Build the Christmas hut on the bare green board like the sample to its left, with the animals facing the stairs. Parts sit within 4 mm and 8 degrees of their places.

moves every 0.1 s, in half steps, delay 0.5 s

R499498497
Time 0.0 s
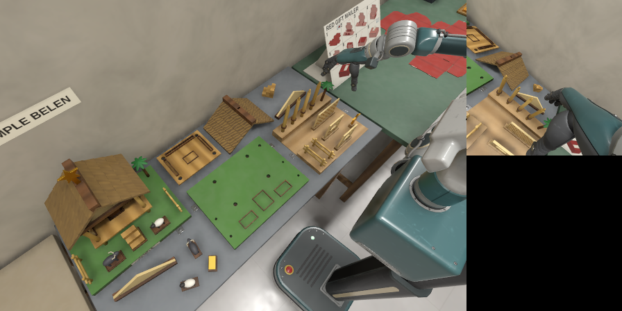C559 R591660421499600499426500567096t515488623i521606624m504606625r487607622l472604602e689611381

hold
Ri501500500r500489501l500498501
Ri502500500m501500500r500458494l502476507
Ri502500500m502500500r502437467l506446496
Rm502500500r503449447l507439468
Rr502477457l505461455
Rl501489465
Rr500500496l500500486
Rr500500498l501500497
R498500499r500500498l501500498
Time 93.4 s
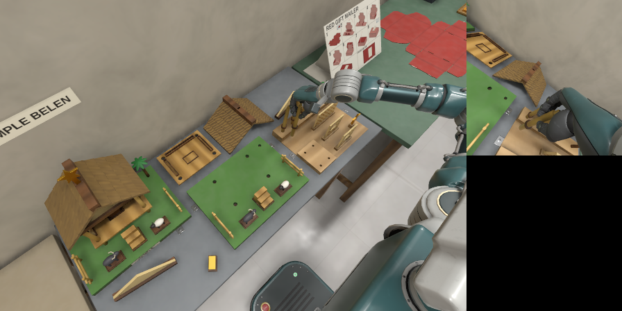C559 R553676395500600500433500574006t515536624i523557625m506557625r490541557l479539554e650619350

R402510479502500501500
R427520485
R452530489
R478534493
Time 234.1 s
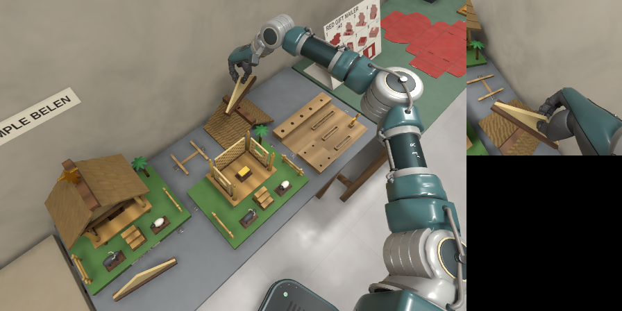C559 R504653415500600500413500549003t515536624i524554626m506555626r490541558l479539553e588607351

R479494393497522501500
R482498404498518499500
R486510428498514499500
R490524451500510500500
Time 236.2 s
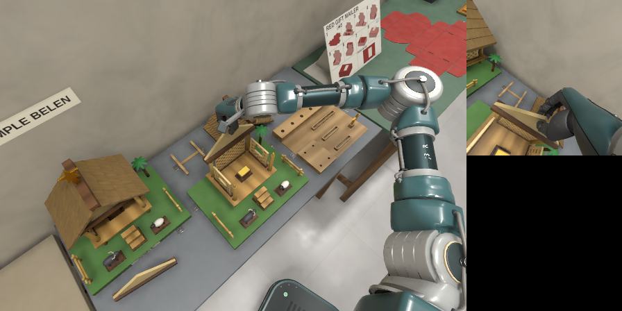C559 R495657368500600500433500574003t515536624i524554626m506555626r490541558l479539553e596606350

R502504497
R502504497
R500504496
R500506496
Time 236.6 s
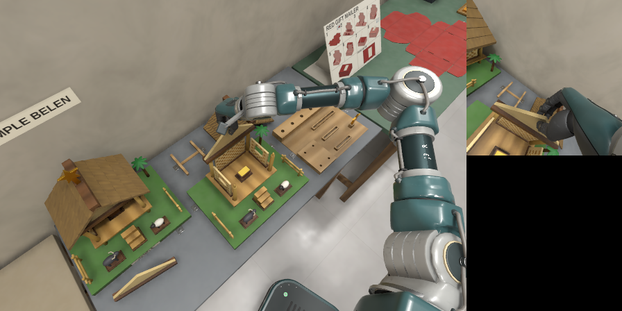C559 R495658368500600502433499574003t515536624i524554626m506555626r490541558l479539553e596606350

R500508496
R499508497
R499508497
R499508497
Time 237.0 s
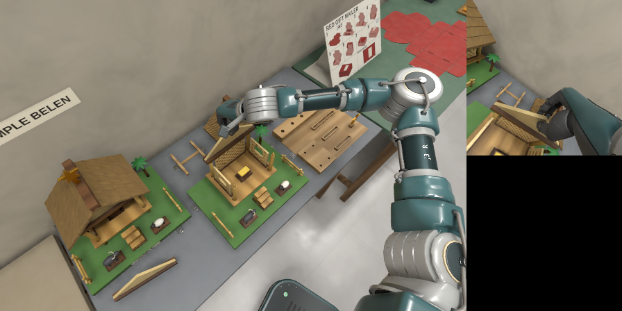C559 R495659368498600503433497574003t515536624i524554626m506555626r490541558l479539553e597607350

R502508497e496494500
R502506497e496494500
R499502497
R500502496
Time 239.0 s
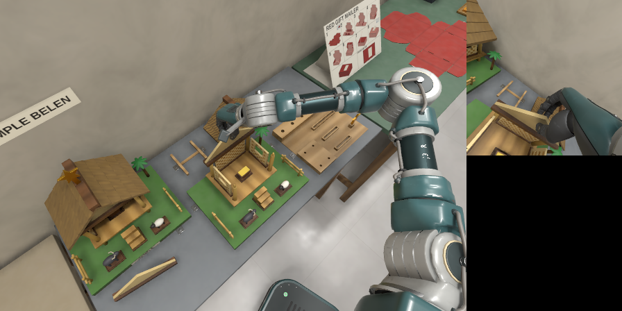C559 R495663368499600503433497574014t515531625i524561626m506561626r490541558l479539554e596607350

R463508449500502500500r500500502
R451528427500504500500r500500502e443486505
R442536415500504500500e425484503
R440536411500504500500r500500502e417488500
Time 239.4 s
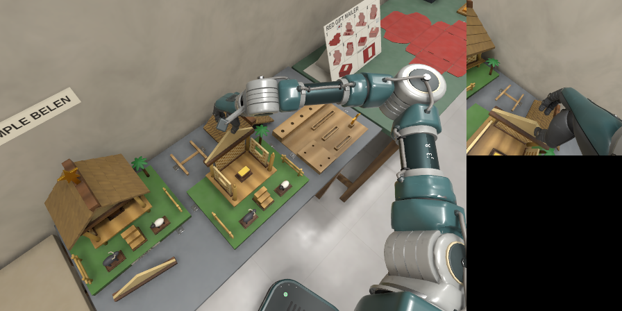C559 R494651367498600503433496574032t515523625i524570626m506570626r490540562l478539558e596604350

R438538410498506499500e409494498
R439540408e404498492
R438538410500504500500e404500488
R440540411500504500500e401506481
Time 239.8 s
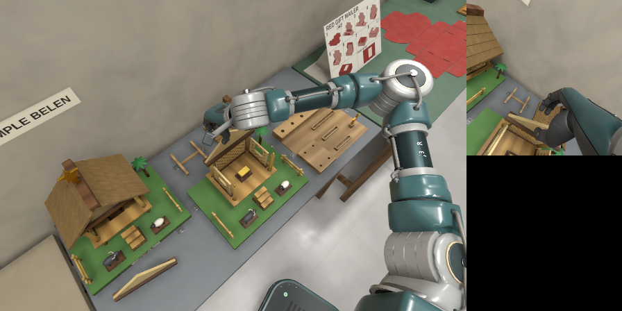C559 R487653356498600503434497575032t515523625i524570626m506571626r491540564l479539560e588602351

R440538411498504499500e401508474
R440538411498504499500e400516468
R440538411500504500500e403520463
R440538411499504502500e404520454
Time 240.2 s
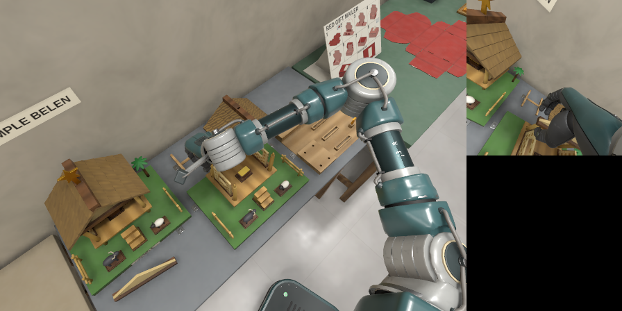C559 R474661337499600502436497577032t515523625i524570626m506571626r491540566l479539560e569599350

R438538410499504502500e404522445
R438538410500506500500e409528441
R440538411e412530433
R440540411498504499500e422534433
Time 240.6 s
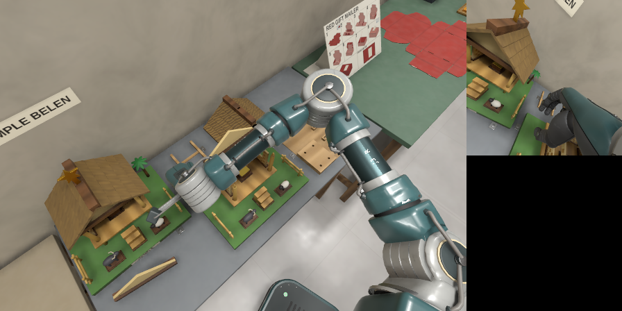C559 R462670319500600502439499579032t515523625i524570626m506571626r491540566l479539560e548601344

R440538411497504501500e424534425
R440538411499504502500
R441538414500504500500
R445538419500504500500
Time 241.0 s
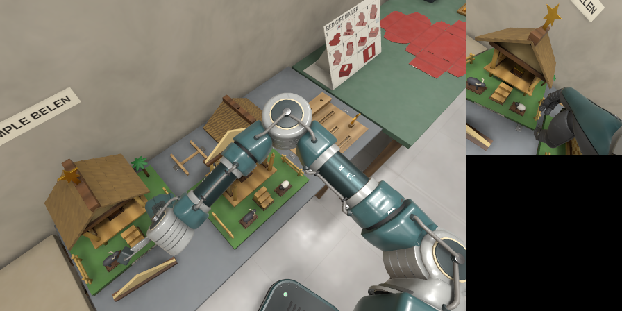C559 R449678300500600501442499581032t515523625i524570626m506571626r491540566l479539560e528606333

R456540435e464566433
R470542453501502503500e484578454
R488540478e492566471
R498530492e500540488
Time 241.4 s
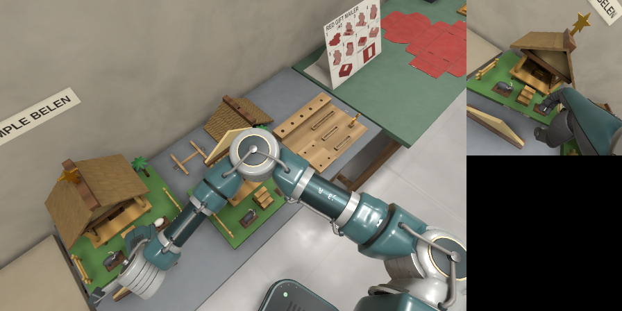C559 R436686282500600500444500583032t515523625i524570626m506571626r491540566l479539560e512612317

R501516498500500500500
R501504498
hold
hold
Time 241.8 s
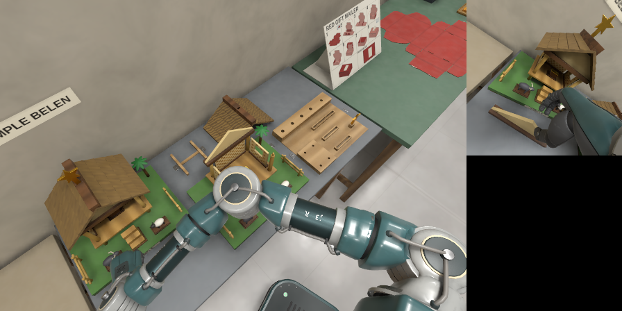C559 R428695269500600500446500584032t515523625i524570626m506571626r491540566l479539560e504625302

hold
hold
R503500499
hold
hold
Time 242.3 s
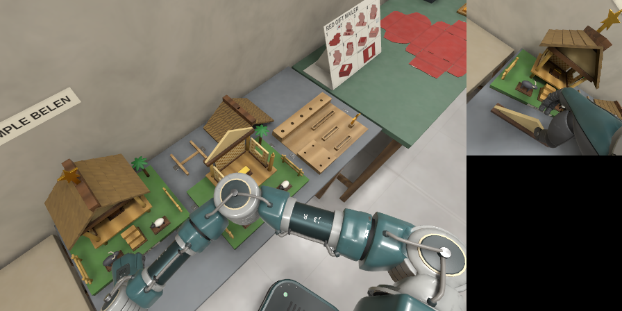C559 R428698269500600500446500584032t515523625i524570626m506571626r491540566l479539560e504630301

hold
R503512499t500506500i500494500m500494500e506518501
R503524499e508538498
R502536501t500506500i500494500m500494500e510550495
R502538501t500505500i499494500m500494500e511548493
R503532499t500505500i499494500m500494500e508540491
R502520497t500505500i500494500m500494500e507528493
Rt500505500i500494500m500494500
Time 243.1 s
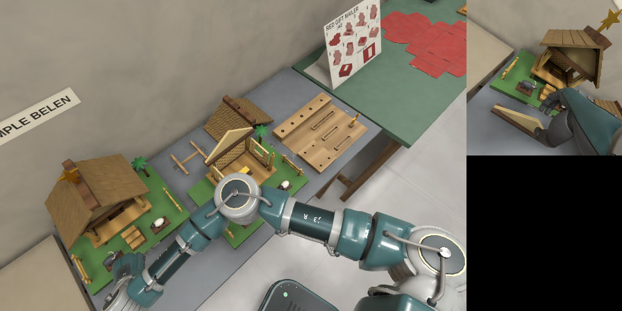C559 R428699269500600500446500584030t515524625i524569626m506569626r491540566l479539560e505631301

Rt500506500i500494500m500494500
Rt500506499i500493499m500494499
Rt500504498i500497498m500498498
Rt501511496i499495498m500496497r499500498l500500498
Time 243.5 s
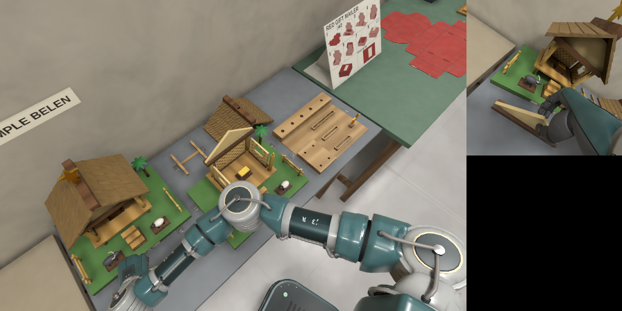C559 R428706269501600500446501584014t515532625i524561626m506561626r491540566l479539560e507641300

Rt502517494i498494497m499494496r499500497l500500497
Rt502517494i498493497m499492496
Ri498492497r500500497l501500497
Rr500500497
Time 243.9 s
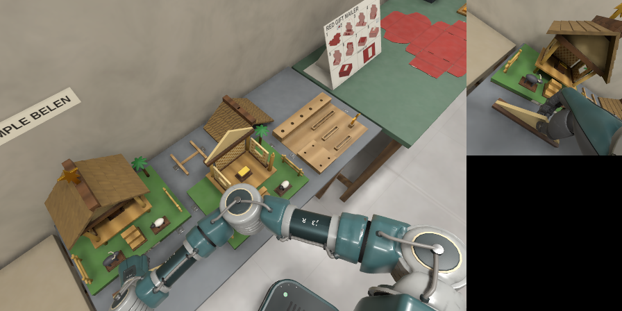C559 R428707269500600500446500584005t515535625i524555626m506555626r491540566l479539560e507642299

Rl501501498
Rr500501498l501499499
hold
hold
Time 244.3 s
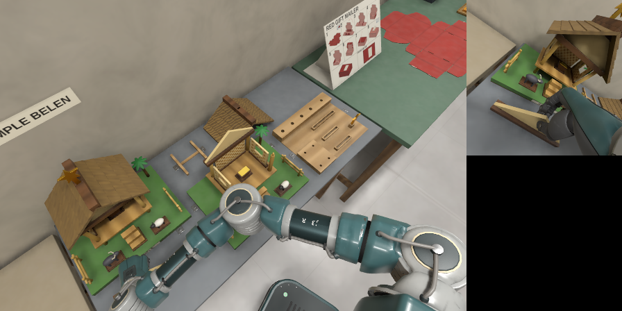C559 R428707269500600500446500584003t515537624i524555625m506555625r490540563l479539557e507642299

Rr500500499
hold
hold
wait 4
R501492498
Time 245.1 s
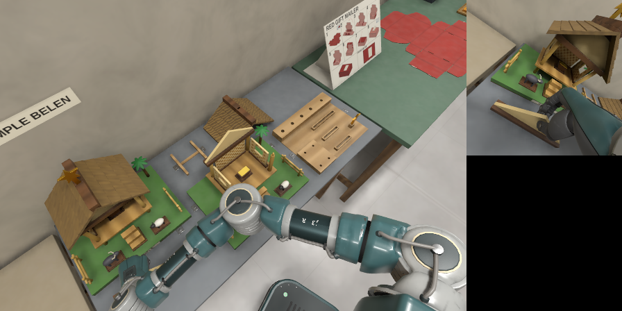C559 R428707269500600500446500584003t515537624i524555626m506555625r490540559l480538554e507642299

R503480499e504504505
R503460502e504494512
R510444506e505480522
R527428521499498502500e514470546
R546422536e525468565
R561424550500496500500e539466578
R568428554e546468578
R571432556501496498500e553468578
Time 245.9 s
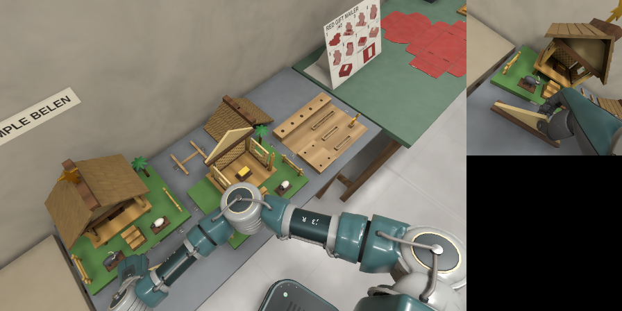C559 R428703269500600500446500584003t515537624i524555626m506555625r490540559l480538554e507642300

R571432556e558468574
R571430556500496500500e561466569
R571432556498496499500e566466564
R573436557499496497500e571468560
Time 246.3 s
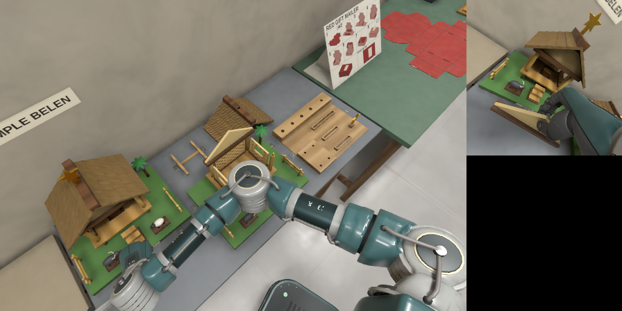C559 R436688276499600499445500583003t515537624i524555626m506555625r490540559l480538554e512636313

R573438557501496498500e576470556
R575444558501496498500e584474554
R577448562501496498500e590474549
R580454564500496500500e603480547
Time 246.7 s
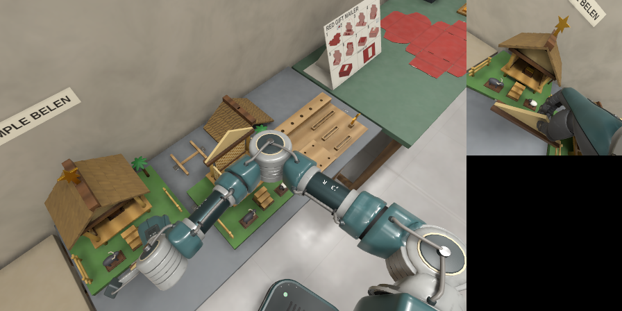C559 R451674289499600500443500582003t515537624i524555626m506555625r490540559l480538554e524629329

R582462565500496500500e608480539
R584470566501496498500
R584472566501496498500
R585484567498496499500
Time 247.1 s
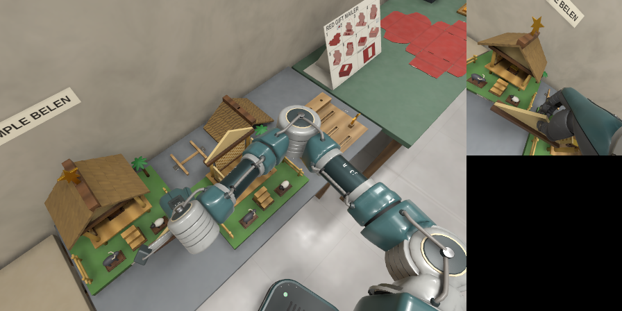C559 R466662302499600500440500580003t515537624i524555626m506555625r490540559l480538554e540623341

R584486569500496500500
R586488570500494500500
R585488567
R578494560501496498500
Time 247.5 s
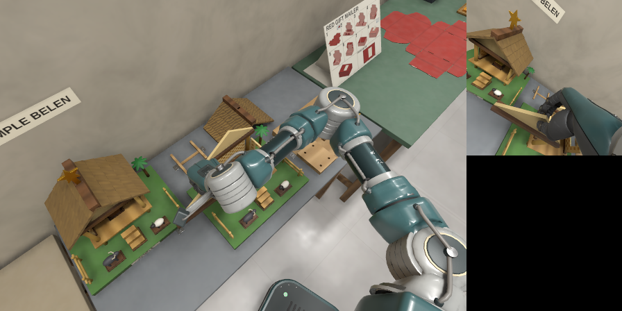C559 R482653317499600500438500578003t515537624i524555626m506555625r490540559l480538554e562618350

R565502550
R546522536500498500500
R528536522500498500500
R514538508
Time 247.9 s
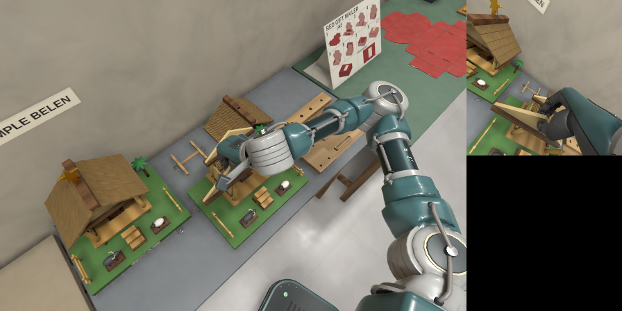C559 R500650332499600500435500576003t515537624i524555626m506555625r490540559l480538554e589617352

R504530500
R500516496
R500504496
hold
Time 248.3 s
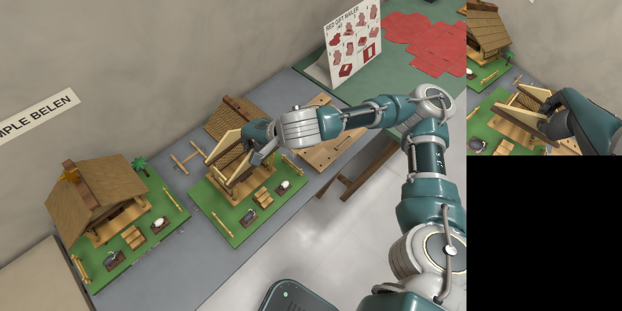C559 R514652344500600500433500575003t515537624i524555626m506555625r490540559l480538554e610616347

hold
hold
hold
hold
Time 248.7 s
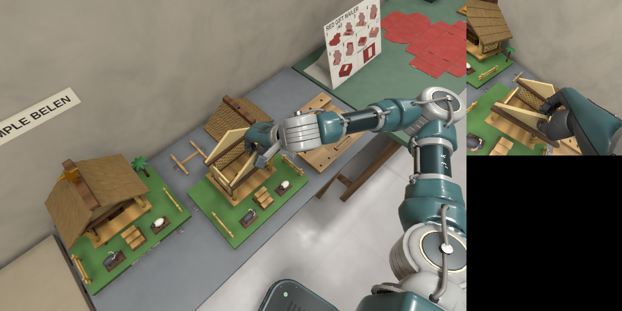C559 R515658345500600500433500574003t515537624i524555626m506555625r490540559l480538554e613617346

hold
R500500496502502501500
R500502496502504504500
R500504496504504505500
R500504496502502504500
R499504497
R499504497
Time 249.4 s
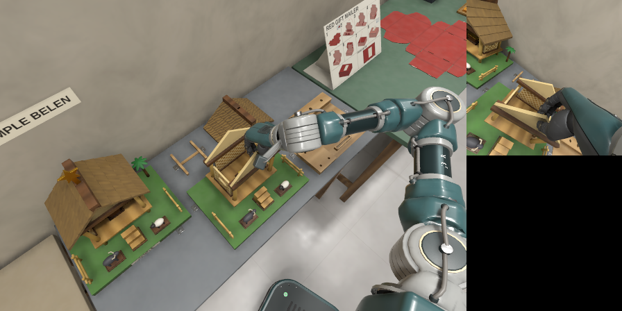C559 R515658345500600500433500574003t515537624i524555626m506555625r490540559l480538554e613617346

R501506498
R502506497
R502508497
R500508496
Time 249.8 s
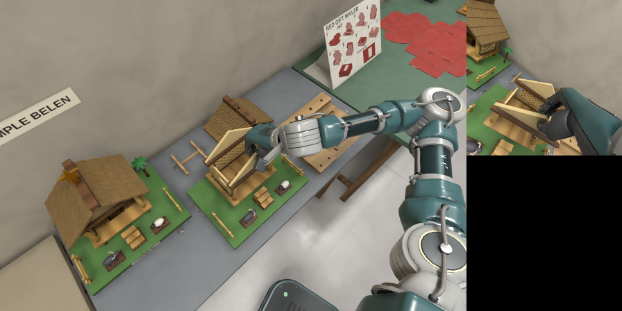C559 R515659345497600502435497576003t515537624i524555626m506555625r490540559l480538554e614617346

R499508497
R499508497
R499506497
R500506496
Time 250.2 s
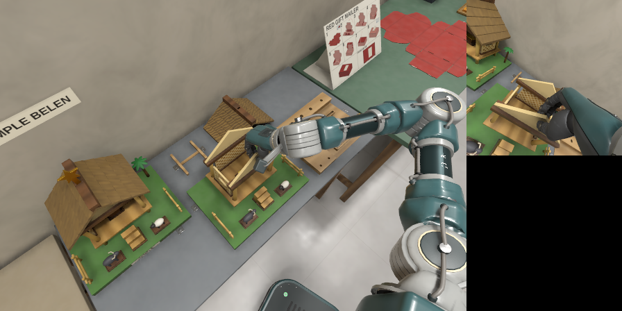C559 R515661345497600501435497576003t515537624i524555626m506555625r490540559l480538554e614617345

R500504496
hold
hold
Rt501508497i499496498m500496498l500499500
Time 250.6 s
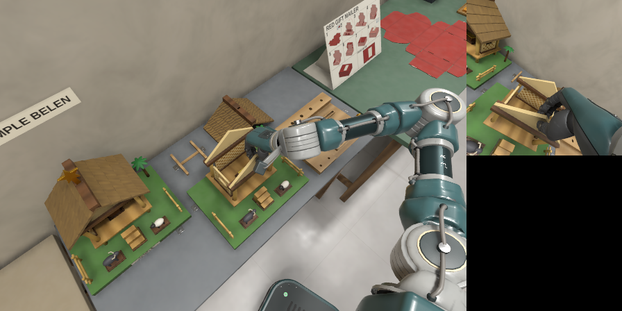C559 R515663345497600501435497576003t515537624i524555626m506555625r490540559l480538554e614617345

Rt500499500i500499500m500499500l500500501
Ri500501500m500501500l500501500
Rt500499500i500502500m500502500l500501500
Rt500499500i500503500m500503500
R501496498t500498500i500503500m500503500
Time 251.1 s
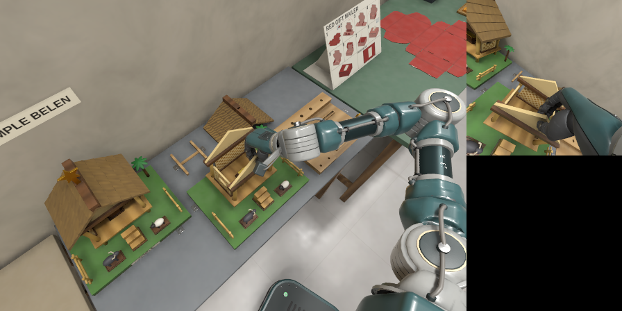C559 R515664345497600501435497576003t515537624i524555626m506555625r490540559l479538554e614618345

R499480497t500492500i500509500m500508500r500500502l501500502
R499462497t500487500i500514500m500513500r500500504
R500442496t500483500i500517500m500517500l500500502
R500432496i500513500m500513500r500500504l500500502
R499442497r500500502
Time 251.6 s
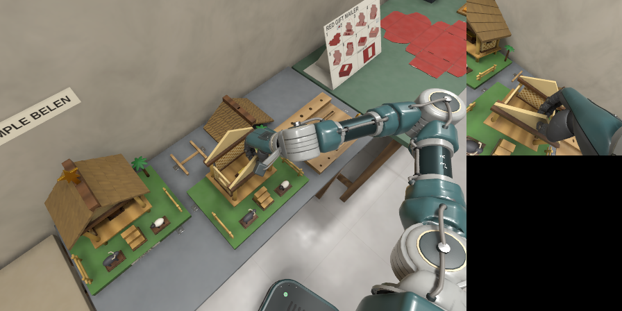C559 R515664345497600501435497576008t515535624i524557626m506558625r490541559l479538554e614618345

R499462497r500500502l500500502
R499482497r500500502
hold
Rl500501501
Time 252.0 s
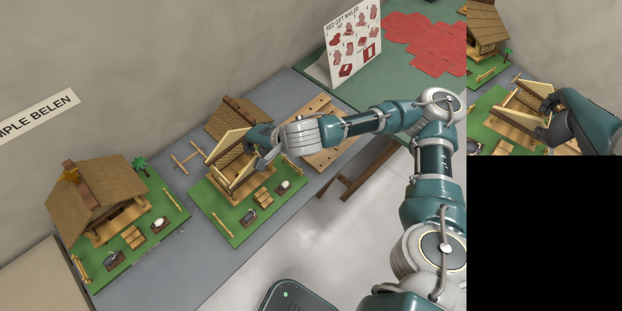C559 R515657345497600501435497576033t515523624i524571626m506571626r490540562l479538556e614617346

hold
B501499499
B507495492
B518489480
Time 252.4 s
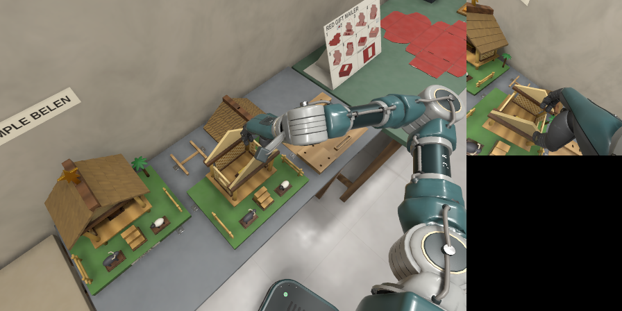C559 R515648345497600501435497576048t514516624i524578626m506578625r490540565l479538559e612616346

B531480466
B541473455
B546469448
B547468446
R500498493 B544470450
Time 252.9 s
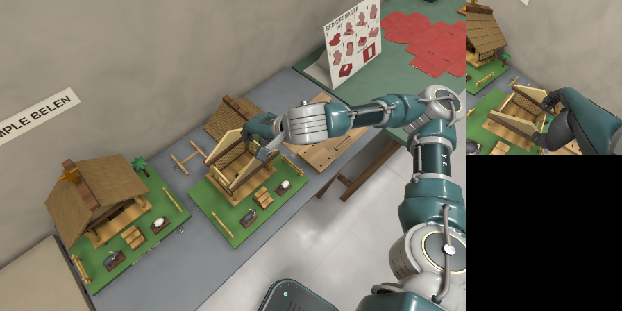C559 R515648346497600502435497576048t514515624i524578626m506578625r490540566l478539560e613616347

B537475458
B526483470
B513491484
hold
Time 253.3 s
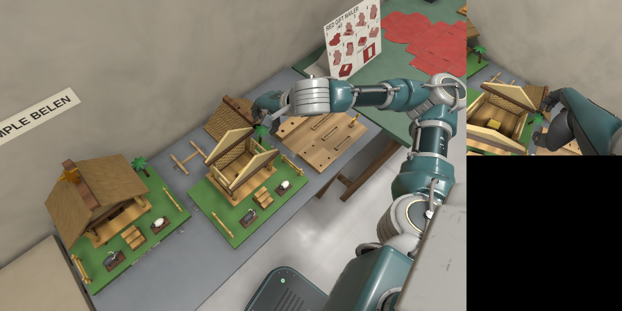C559 R523649369497600502445497583048t514515624i524578626m506578625r490540566l478539560e620616358

hold
hold
hold
hold
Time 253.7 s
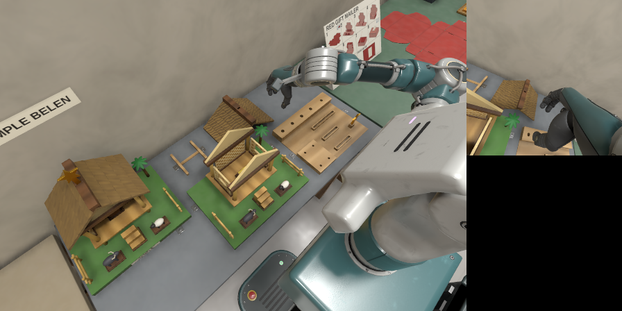C559 R535649393498600502456497590048t514515624i524578626m506578625r490540566l478539560e629616369

hold
hold
hold
R496502500500494500500
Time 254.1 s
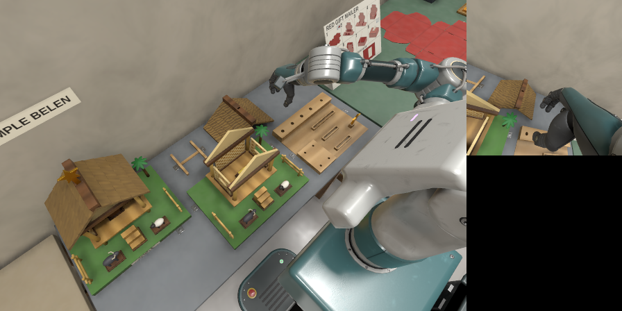C559 R536648392498600502456497590048t514515624i524578626m506578625r490540566l478539560e630616369

R491508506500486500500
R484518514500476500500
R479522518500468500500
R477526519501462498500
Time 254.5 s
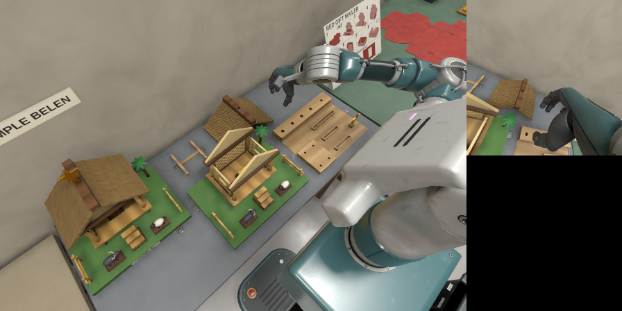C559 R535649393498600502456497590048t514515624i524578626m506578625r490540566l478539560e630616369

R476526520501460498500
R476526520500460500500
R477526521500462500500
R477526521500462500500
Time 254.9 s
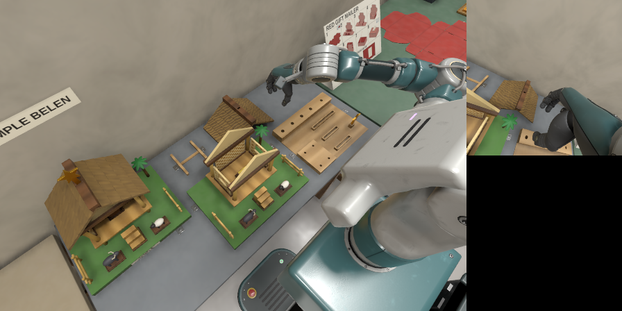C559 R534650395497600502448497585048t514515624i524578626m506578625r490540566l478539560e630616369

R476526520500460500500
R476524520500460500500
R477526519500460500500
R476526520502460501500
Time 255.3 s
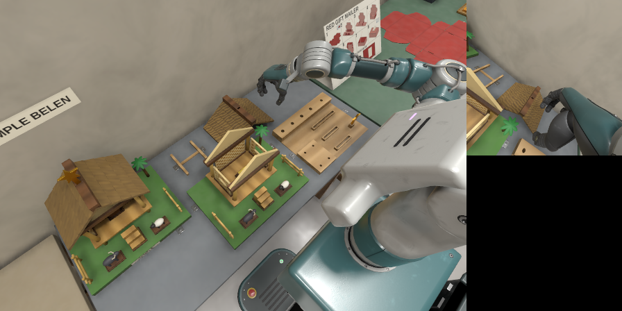C559 R529656399498600501426498567048t514515624i524578626m506578625r490540566l478539560e630617369

R476526520502460501500
R476524520500462500500
R476524520501462498500
R476526520503460499500
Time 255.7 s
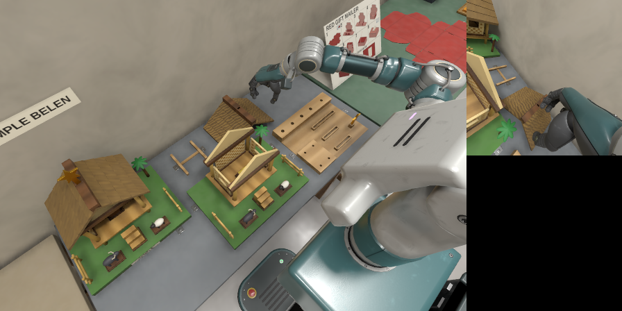C559 R524662404498600500410499544048t514515624i524578626m506578625r490540566l478539560e626620372

R477526519503460499500e452516520
R478526520500460500500e447512521
R477524521500460500500e443516519
R476526520501460498500
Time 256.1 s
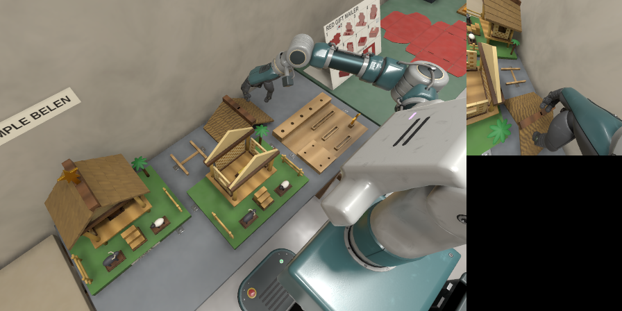C559 R519668409498600499402498517048t514515624i524578626m506578625r490540566l478539560e619623375

R476526520503460499500
R477526519503460499500
R478524520501462498500
R476524520501462498500
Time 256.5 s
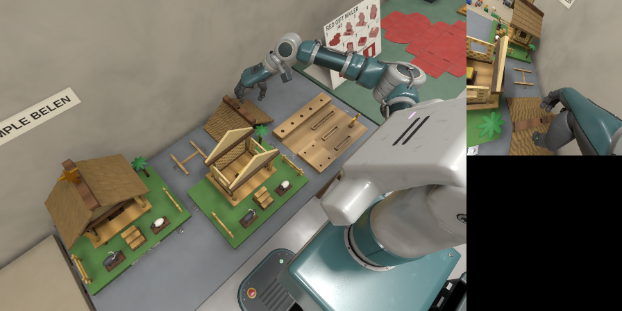C559 R513673414499600499401499489048t514515624i524578626m506578625r490540566l478539560e609626379

R476528520502462501500
R481534516502468501500
R486538510501476498500
R492534505501486498500
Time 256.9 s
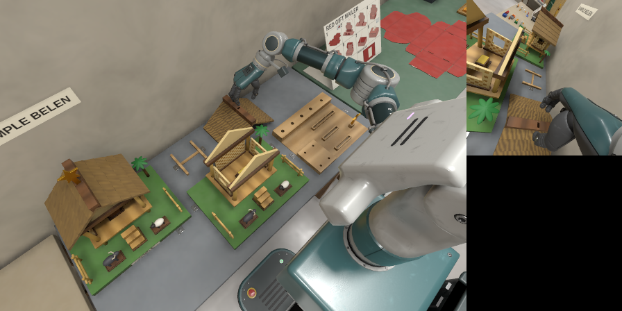C559 R508679419499600500408499461048t514515624i524578626m506578625r490540566l478539560e596630383

R498528499
R502516497503498499500
hold
R499498497500500500500
